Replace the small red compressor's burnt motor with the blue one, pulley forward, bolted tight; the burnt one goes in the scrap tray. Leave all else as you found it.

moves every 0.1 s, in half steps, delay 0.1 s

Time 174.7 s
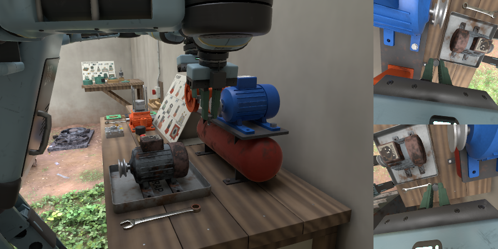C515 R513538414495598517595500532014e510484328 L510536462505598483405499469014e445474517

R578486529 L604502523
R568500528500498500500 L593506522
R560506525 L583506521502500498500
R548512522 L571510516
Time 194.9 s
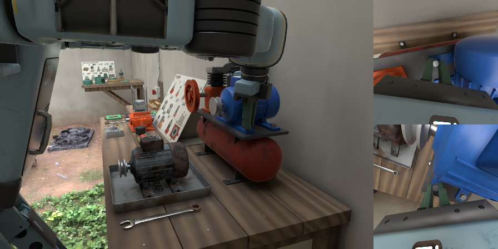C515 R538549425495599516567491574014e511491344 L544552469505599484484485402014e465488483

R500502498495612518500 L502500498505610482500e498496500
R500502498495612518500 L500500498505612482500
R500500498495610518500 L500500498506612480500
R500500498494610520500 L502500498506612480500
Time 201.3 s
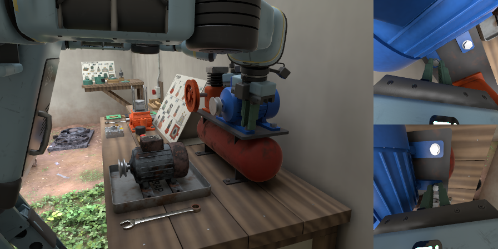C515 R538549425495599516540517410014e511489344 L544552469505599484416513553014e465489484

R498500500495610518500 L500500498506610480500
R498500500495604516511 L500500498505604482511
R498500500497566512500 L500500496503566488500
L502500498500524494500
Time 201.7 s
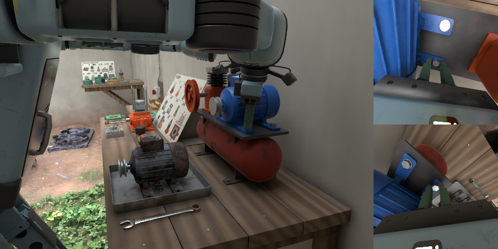C515 R538549425495599516465513407024e511489345 L544552469505599484479517596025e465489484

hold
R500500500500500500500 L500502502
hold
R500500500500492498500 L500500500500492502500
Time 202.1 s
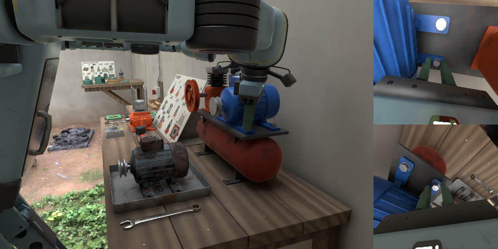C515 R538549425494599516461513409025e511489345 L544552469506598483483517597025e465490485

R500500500503454492500 L500500500497454508500
R500500500505412486500e500496500 L500500500495414516500
R500500500505392484500 L500500502493394517500
R502500500505390484500 L500500500493390517500
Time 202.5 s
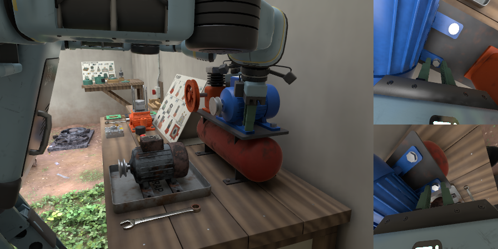C515 R538549425495599516504516401025e511489344 L544552469505598484443516581025e465489484

R500502500505390482500 L500500502493388517500
R500500500505388482500 L500500498493388517500
R500500500505390484500 L500500498493390517500
R500500500505390484500 L500500500492390519500
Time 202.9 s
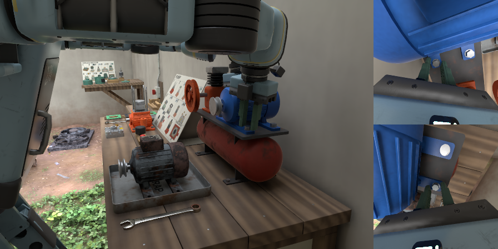C515 R538549425495599516577514438025e511489344 L544552469506598484401508511025e465489484

R500500500505390482500 L500500500492390519500e502490496
R500500500505388482500 L500500500493388517500
R500500500505390484500 L500500502493390517500
R500500500505388484500 L500498502493390517500
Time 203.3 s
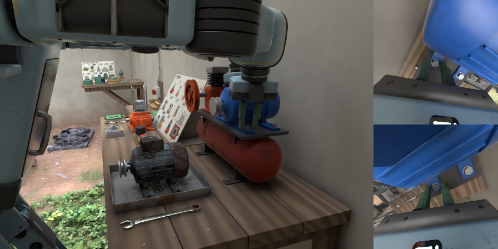C515 R538549425495599516599503514025e511490344 L544552469506598483424493435025e465488484

R500502500505388484500e498496498 L500500500494388520500
R500500500505390484500 L500500500492390519500
R500498500505390482500 L500500498493390517500
R500502500505388482500 L500502502495388518500
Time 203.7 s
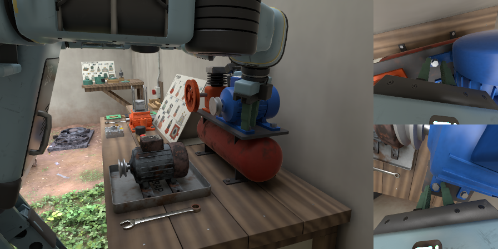C515 R538549425495599516556490582025e511490345 L544552469505598483498483401025e465487483

R500500500505388484500 L500500500495390518500
R500500500505388484500 L500500500493390517500
R500500500505390484500 L500500500493390517500
R500500500505396484500 L500500500493396517500
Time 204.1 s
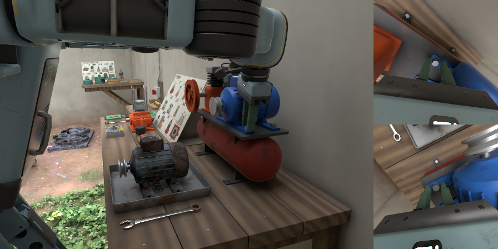C515 R538549425494599516476483596025e511491345 L544552469506598484573485433025e465487484

R500500500505434490500 L500500500495434512500
R500500500502476496500 L500500500
L500500500500496500500
R500500500500500500475 L500500500500500500475
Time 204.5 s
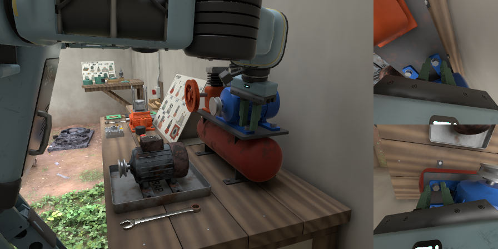C515 R538549425494598517440483578025e511491344 L544552469505598483594489467025e465487483

hold
R500500500
hold
hold
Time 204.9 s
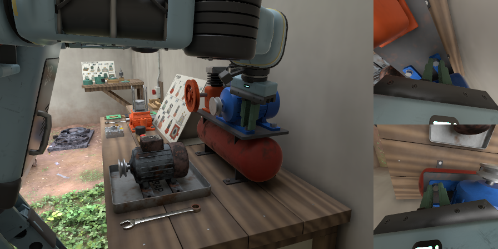C515 R538549425494598516440484578014e511491344 L544552469505599484594490467014e465487483

hold
R500500500497546508500 L500500498503546490500
R500500500495592514500 L500500498505592484500
R500500500495610516500e500494500 L500500498505610482500
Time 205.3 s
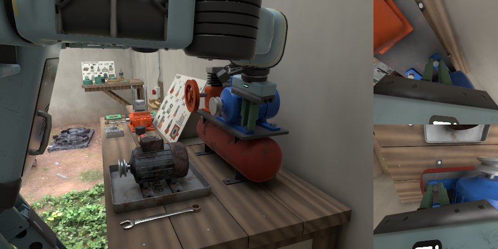C515 R538549425494599516460483590014e511491344 L544552469505599484584487447014e465487484

R500502500495612518500 L502500498506612480500
R500502500497612518500 L502500498506612480500
R500502500497610518500 L502500498506610480500
R500502498495610518500 L502502498506610480500
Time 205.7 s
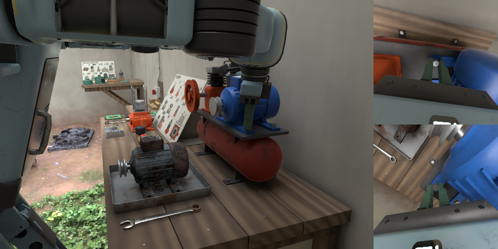C515 R538549425495599516541487590014e511491345 L544552469505599484515484403014e465487483

R500502498495612518500 L502502498506612480500
R500502498495612516500e502492500 L500502498505612482500
R500502498495612518500 L500502498505612482500
R500502498495610518500 L500502498505610482500
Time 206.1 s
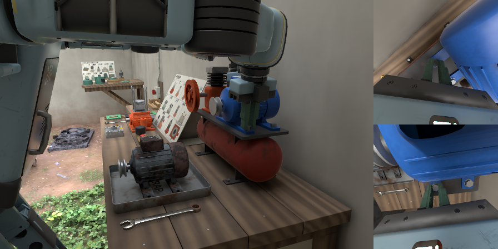C515 R538549425495598517595499531014e511490344 L544552469505599484436491423014e465488484

R500500498493610517500 L500502498508610481500
R500500498492612519500 L502502498508612481500
R500500498494610520500 L502500498507610483500
R498500498497612518500 L502500498507610483500
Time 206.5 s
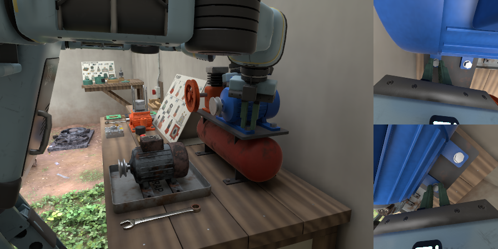C515 R538550425495599516586512451014e511490345 L544552469505598483400504494014e465489484

R498500498497612518500 L502500498506612480500
R498500498494612520500e500492500 L502500498506612480500
R498500498494610520500 L502500498506610478500
R498500500495610518500 L502500498506610480500
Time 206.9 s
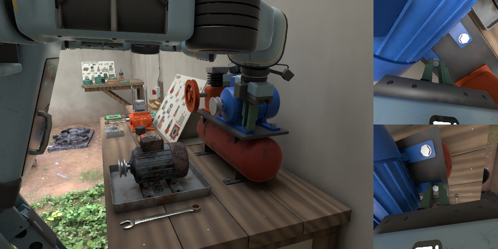C515 R538550425495599516520517403014e511489344 L544552469504599484430514570014e465489483

R498500500495602516511 L502500498505604482511
R498500500497564512500 L502500498503566488500
R498500500500524506500
hold
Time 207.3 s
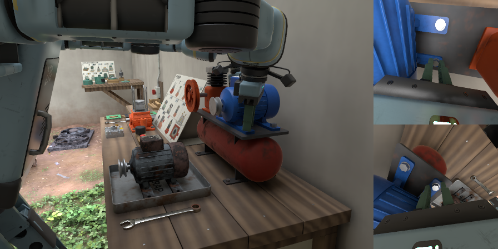C515 R538550425494599516461512409025e511489345 L544552469505599484483517597014e465489483

hold
hold
hold
hold
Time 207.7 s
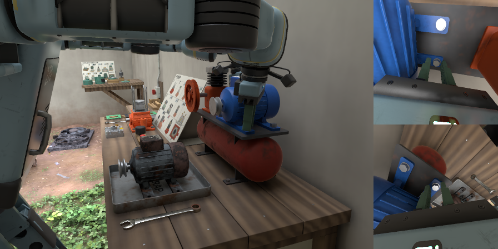C515 R538550425494599516461513409025e511489345 L544552469505599484483517597025e465489483

hold
hold
R500500500500494498500 L500500500500492500500
R500500500503458492500 L500500500497454508500
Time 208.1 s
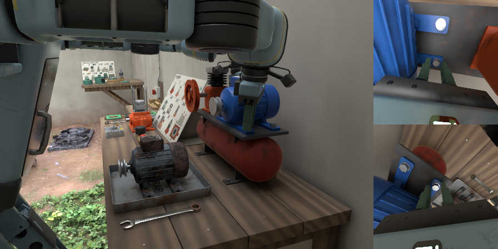C515 R538550425494599516461513409025e511489345 L544552469505598483482517597025e465490484

R500500500505418488500 L500500500495414514500
R500500500505400486500 L500500498493394517500
R500500500505396484500 L500500500493390517500
R500502500505396482500 L500500500493390517500
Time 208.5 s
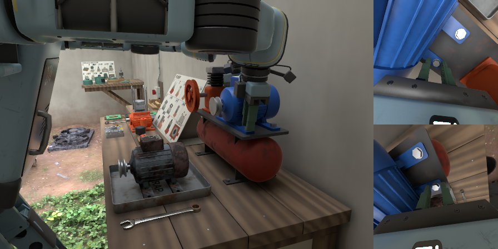C515 R538549425494598516520517404025e511489345 L544552469505598484427515567025e465489484

R500502500505396484500 L500500500493390517500
R500500500505396484500 L500500500493390517500
R500500500505396484500 L500500500493390517500
R500500500505396484500 L500500500492390519500e498492496
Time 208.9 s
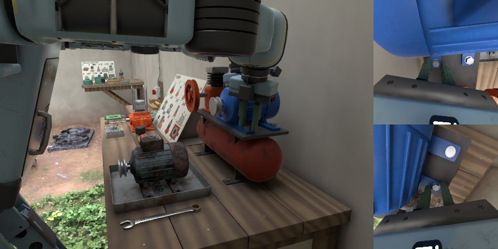C515 R538550425495599516584513447025e511490345 L544552469506598484401504491025e465489484

R500500500505396484500 L500500500492390519500
R500500500505396484500e500494500 L500500500493388517500
R500500500505396484500 L500500500493388517500
R500498500505398484500 L500500502493390517500
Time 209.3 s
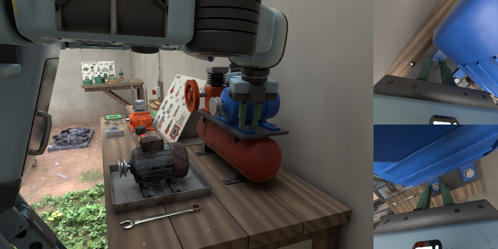C515 R538550425494599516598502521025e511490344 L544552469506598483440490421025e465488484

R500502500505396484500 L500502500492390519500
R500500500505396484500 L500500500494390520500
R500500500505404486475 L500500498495390518500
R500500500503440490500 L500500500493390517500
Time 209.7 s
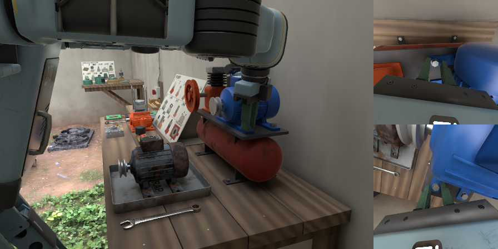C515 R538550425494598516555489583025e511491344 L544552469505599484519483403025e465488483

R500500500500478496500 L500500502493390517500
L500500500493388517500
L500498498495396518500
L498500500495436512500
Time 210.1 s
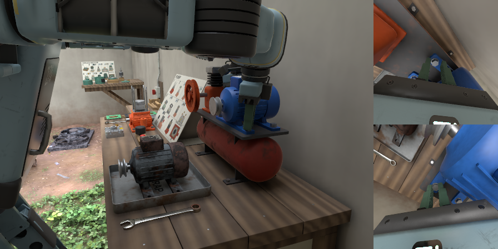C515 R538550425495599516539487591014e511491345 L544552469506598483585487450025e465487484

L498500500498478504500
L500500502
L500498500500500500475
hold
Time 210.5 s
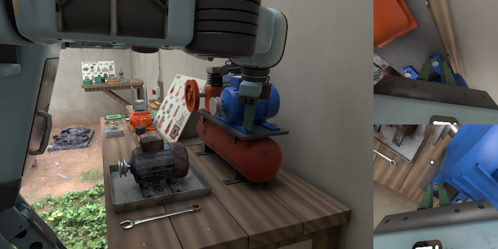C515 R538550425495599516539487591014e511491345 L544552469505598483594489467025e465487484

hold
L500500500
hold
hold
hold
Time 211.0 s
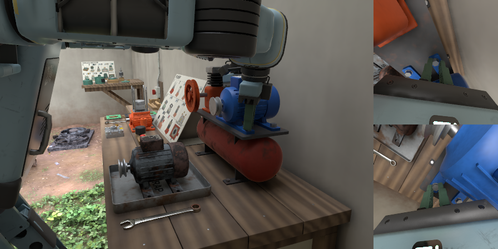C515 R538550425495599516539487591014e511491345 L544552469505598483594490467015e465487484

hold
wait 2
R498500500500516502500 L502500498502534494500
R498500500500536506500 L502500498505572486500
R498500500497566512500 L502500498505594482500
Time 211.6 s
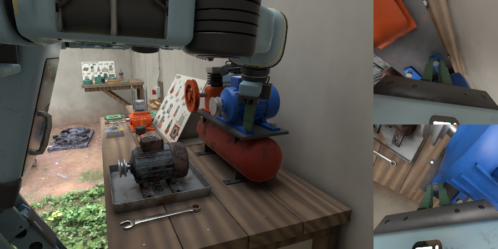C515 R538550425495599516543488589014e511491345 L544552469504599483590489458014e465487483

R498500500495596516500 L502500498506604480500
R500500500495610516500 L502500498506610480500
R500500500495610516500e500492498 L502500498506610480500
R500500500495612518500 L502500498506612480500
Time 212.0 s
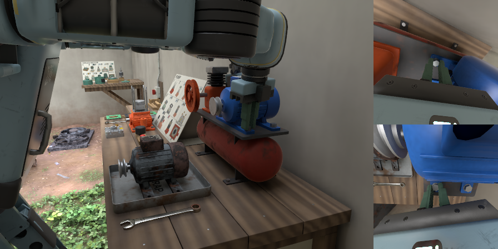C515 R538550425495599516583495556014e511491345 L544552469505599484545484412014e465488483

R500500500495612518500 L502500498504612480500
R500500500495610518500 L502500498504612480500
R500500500497610518500 L502500496505610482500
R500500500497612518500 L502500496505610482500
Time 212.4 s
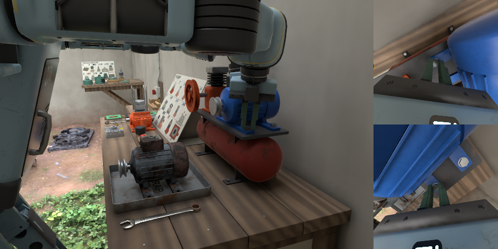C515 R538550425495599516594510467014e511490345 L544552469505599484454488412014e465488484

R500500500497604518500 L502500496506610480500
R500500500497566512500 L502502498506612480500
R498502500500526506500 L502502498505604482500
L502502496505566488500
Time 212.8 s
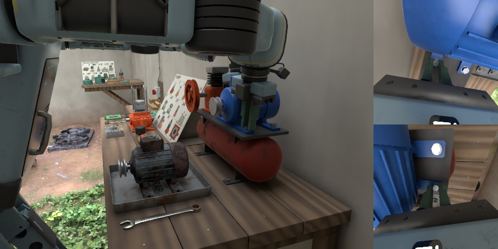C515 R538550425495599516551516416015e511490345 L544552469505598483403501474014e465489484

hold
hold
hold
L502502498500530494500
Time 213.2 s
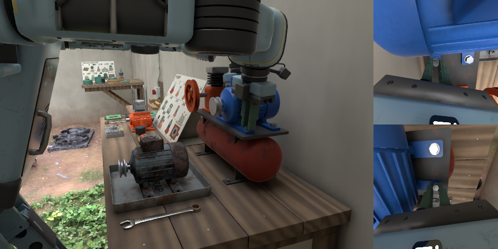C515 R538550425495599516549517414015e511490345 L544552469505599484400505502014e465489483

L502502498503552490500
L502502500503538492500
L502502500
L502502500500504498500
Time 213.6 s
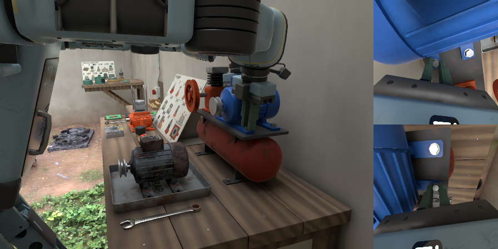C515 R538550425495599516549517414015e511490345 L544552469505599484404509525015e465489484

hold
hold
R500502500500500500510 L502502500500502498510
hold
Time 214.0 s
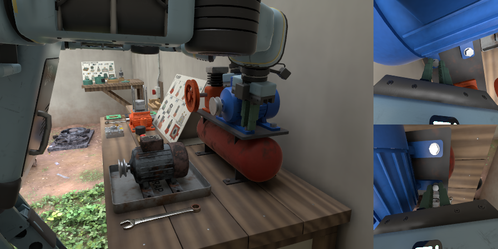C515 R538550425495599516548517414015e511490345 L544552469505599484404509526015e465489484

hold
hold
hold
hold
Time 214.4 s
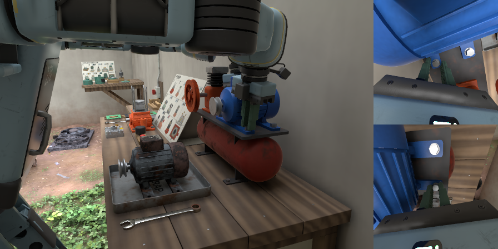C515 R538550425495599516549516414015e511490345 L544552469505598484404510527025e465489484

hold
hold
R500498500500498500500 L500500500500496500500
R500498500500490498500 L500498500500486504500
R500496500502476496500 L500494500498476506500
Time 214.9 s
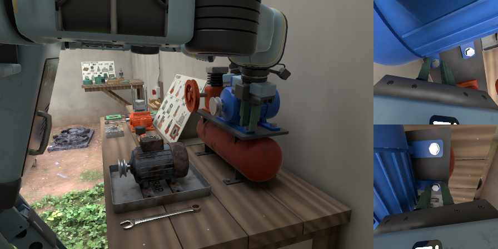C515 R538550425495599516549517414025e511490345 L544552469506598484404510526025e465489485

R500492500504452494500 L496484498497462508500
R500488500505430490500e500490496 L492474501497452508500
R498482500505412486500 L486464501497454508500e491468531
R496478498507402485500 L478456500497458508506
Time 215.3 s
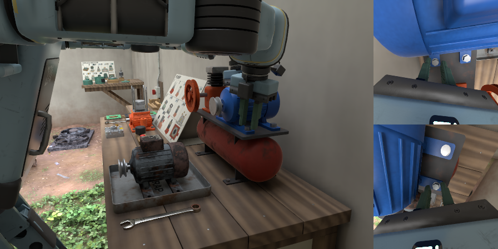C515 R538548425494598517575516436025e511489344 L544549469505599484400505500025e464487486

R495470494507400485500 L468446499497466508500
R489462489505406484505 L460446499498472506506
R477448484505422486500 L454442496498482504500
R464442477503440490509 L446440494498490502508
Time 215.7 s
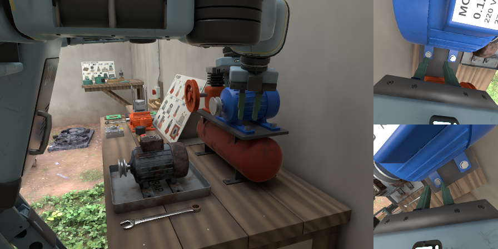C515 R536542424494598518600505503030e512486342 L537538469504599484404500473037e460479496

R452434470502464494500 L443440491
R442430469500484498510 L443442491500500502507
R437428467 L445448491
R437428467500500502508 L448450494500500502505
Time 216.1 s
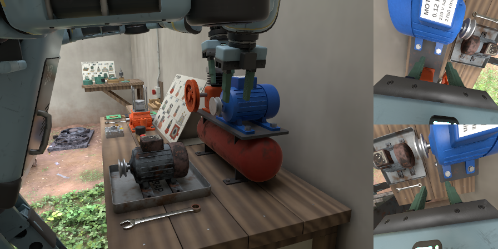C515 R526528418495598518595499533049e511480333 L526525467504598483405499469052e452470508

R440434469 L454456494
R450442474 L462462495
R463458481e494476481 L472474496
R479476488e495480488 L482482499
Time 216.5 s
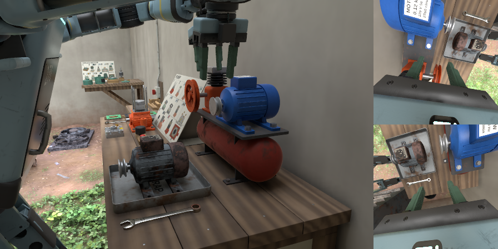C515 R514514410495598518594499533057e509474325 L516515466504599483405499469057e446465513

R490490495 L492492499
R498496498500500500503 L498498500500500500503
R500500500
L500500500
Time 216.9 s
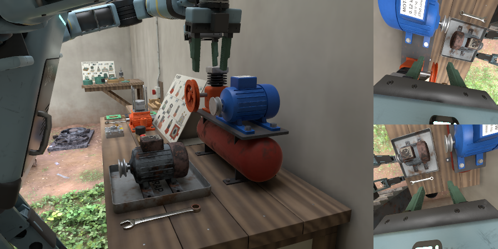C515 R511510409494598518594500533059e509471323 L513513466504599483405498469060e445464515

hold
hold
R500500500
hold
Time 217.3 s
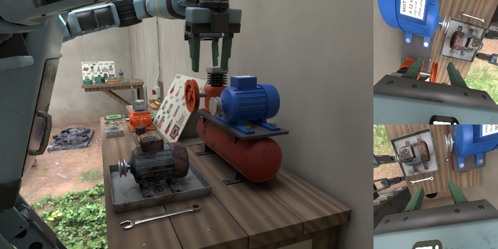C515 R511510409494598518594499533060e509471323 L513513466504599483405498469060e445464515

hold
hold
hold
hold
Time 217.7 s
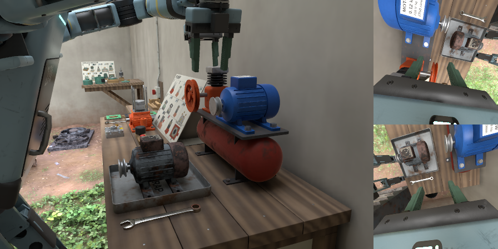C515 R511510409494598518594500533060e509471323 L513513466504599483405498469060e445464515

done
